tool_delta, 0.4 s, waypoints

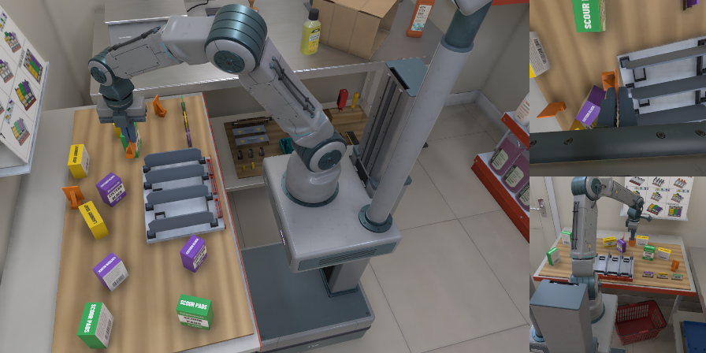R -334 748 755, -1 100 0, 99 1 11, 3. Base. Camera 918, 3 77 64, 100 -4 0

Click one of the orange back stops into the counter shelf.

R481559537499499486497 B500500500
